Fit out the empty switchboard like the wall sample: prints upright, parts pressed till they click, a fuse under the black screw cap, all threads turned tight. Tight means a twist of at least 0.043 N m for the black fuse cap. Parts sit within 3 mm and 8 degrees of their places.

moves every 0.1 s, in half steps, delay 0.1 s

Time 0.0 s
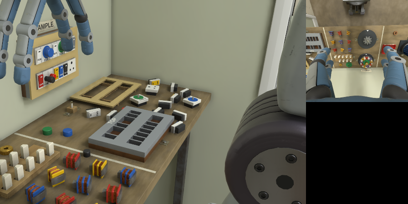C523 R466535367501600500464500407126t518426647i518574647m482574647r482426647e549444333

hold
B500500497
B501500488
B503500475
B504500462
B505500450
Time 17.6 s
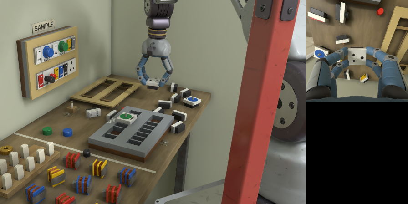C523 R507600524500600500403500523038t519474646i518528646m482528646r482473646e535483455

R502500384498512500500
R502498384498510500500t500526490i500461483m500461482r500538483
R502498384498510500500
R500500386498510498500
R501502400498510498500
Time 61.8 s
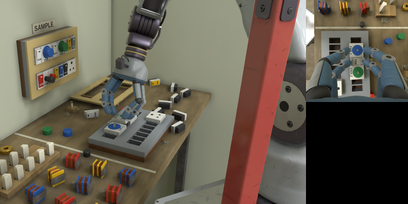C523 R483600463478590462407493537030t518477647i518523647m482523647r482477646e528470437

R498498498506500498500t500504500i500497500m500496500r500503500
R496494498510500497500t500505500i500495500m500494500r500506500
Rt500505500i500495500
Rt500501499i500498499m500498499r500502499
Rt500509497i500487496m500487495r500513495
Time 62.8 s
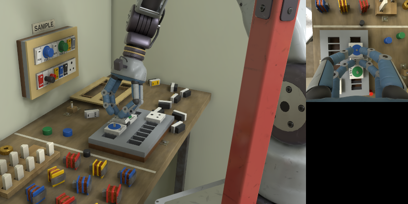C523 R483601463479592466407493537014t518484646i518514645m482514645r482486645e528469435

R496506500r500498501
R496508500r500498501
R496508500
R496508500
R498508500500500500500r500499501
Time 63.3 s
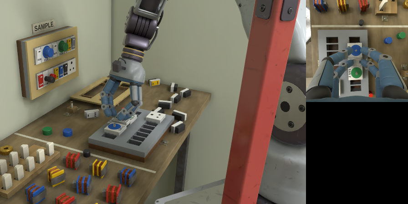C523 R482602463480592466407493537017t518483647i518516646m482516646r482483646e527470436

R502510500
R502512498
R502512498r500502500
hold
R502510500r500502501
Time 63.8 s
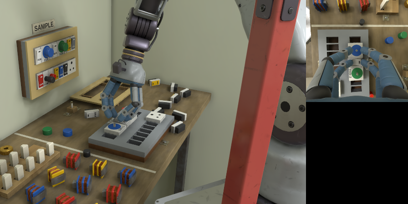C523 R482603463480592466407493537017t518483647i518516646m482517646r482482646e526470436

Rr500502501
R500510500m500499501r500502501
Rr500502501
R498512500500500500500
R500518498502500500500m500498500
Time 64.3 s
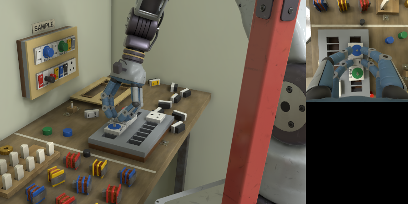C523 R482602463480592466407493537017t518483647i518516646m482518647r482483647e527470436

R500528496506500498500
R502534494508500497500r500502501
R499538492508500497500
R500532494m500497500
Rm500496500r500497504
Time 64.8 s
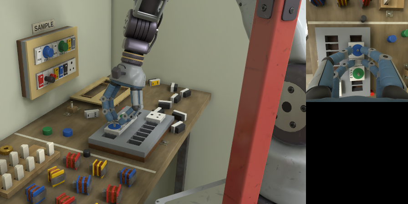C523 R483604462482595474407492537017t518483647i518516647m482519646r482487644e526469434

Rm500495500
Rr500496505
Rm500494500r500495505
R500520498r500494506
R500508500m500493500r500493506
R500490504496498500500m500493500
R495474510500490500500t500499500i500502500m500494499r500490505
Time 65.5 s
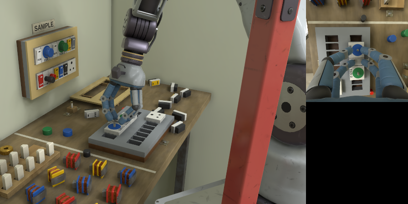C523 R483604462482595474407493536017t518483647i518516646m482518648r482487646e526468433

R480474529512470501500t500496500i500505500m500499499r500487503
R459486549524450500500t500492500i500508500m500509500r500493498
R447504566534434498500t500490500i500510500m500514500r500494497
R441512572538424497500t500489500i500511500m500516500r500493497
R439518577540420495500t500490499i500511500m500513499r500492498
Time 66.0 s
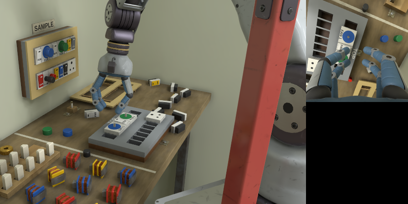C523 R474601474491599486401491497035t518474647i518525647m482523647r482473648e522470432

R443518574538426495500i500507500m500508500
R458516557528444496500t500497500m500504500
R474514536518466499500r500498500
R487508517508484499500
hold
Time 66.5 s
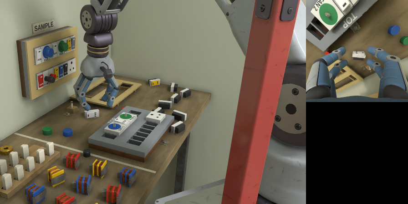C523 R463605489495600507415500448051t518466647i518533647m482533647r482466647e513477434

hold
hold
R496518494502518500500
R489536491500532500500
R489544491500526500500
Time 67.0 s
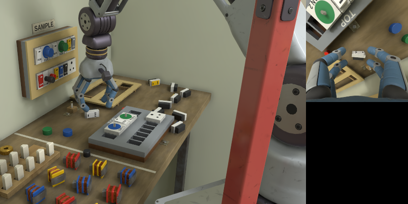C523 R462607488496600508411500454052t518466647i518534647m482533647r482466647e512478435

R496538496500514500500t500502500i500498500m500498500r500502500
R498528498t500505500i500495500m500495500r500505500
R500520500t500505500
R500508500t500511498i500486497m500485497r500515497
R500504500t500502500i500499500m500499500r500501500
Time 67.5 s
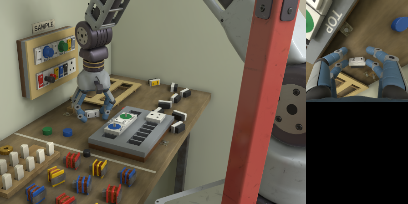C523 R461615487497600508407500462042t518471647i518529647m482530647r482470647e508483437

Rr500501500
Ri500505501
R500498500m500499500r500501500
R500484500
R502466500r500502500
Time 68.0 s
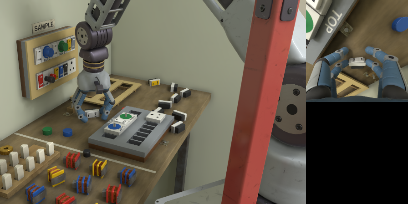C523 R461615487497600508407500462040t518472647i518528646m482530647r482470647e508483437

R512442495494504498500
R523428490484510495500m500498499
R541428483469520488500
R548440474453528485500r500502500
R538458471443532484500m500497500
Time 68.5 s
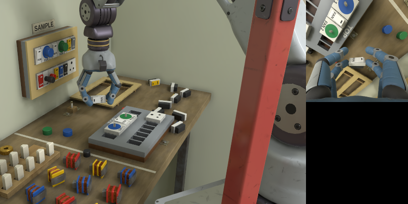C523 R468599484503600493404501472040t518472647i518529646m482529646r482471647e514476434

R520474471437530486500r500503499
R504492472433526489500
R494504472431524493500
R478520473432520497500
R464534476434516501500
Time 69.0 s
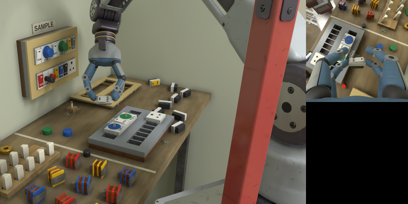C523 R471594475505580440400502495040t518472647i518529646m482529647r482471647e514489448

R450552479440510502500r500503500
R445560482450508504500m500496499
R459554487468504504500
R479538493486502503500
R494518498r500504499
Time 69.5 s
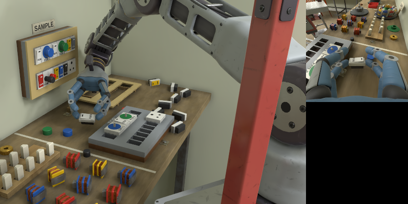C523 R460605470499549413400500501040t518472647i518529646m482529647r482471647e506520461

R498508500498502500500
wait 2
Rr500504499
hold
R500502500
R498510500
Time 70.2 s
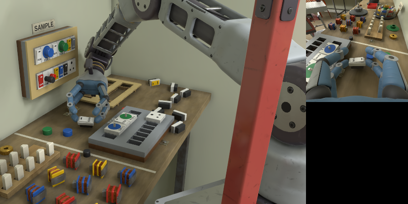C523 R459607470498548412400500502040t518472647i518529646m482529647r482471647e506523461

R498518500m500496499
R498516504500502500500
R501512508t500497499i500502500m500498499r500502499
R501508510t500494500i500506501m500502500r500498500
R501506510t500494500i500506500m500503500r500496500
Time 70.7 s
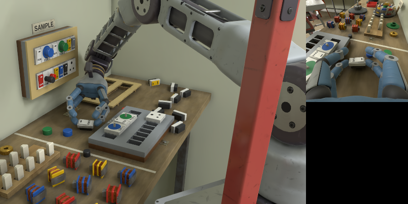C523 R459610471497548412400500503041t518471647i518529646m482529646r482471646e505526462

Ri500504500m500504500r500496500
Rm500504500r500496500
R500500500
R500500498508500499500
R499498490530500498500
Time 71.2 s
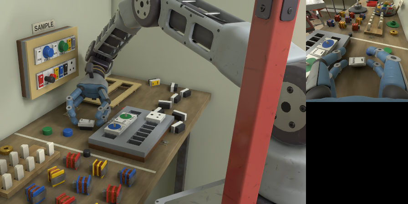C523 R459610472497548413400500503053t518466647i518534647m482534646r482466646e506528463

R499492484550500498500
R499492482560498498500
R499498484562500496500t500502500i500498500m500498500r500502500
R499500486564500495500t500506500i500495500m500494500r500505500
R499500490556500498500t500505500m500495500
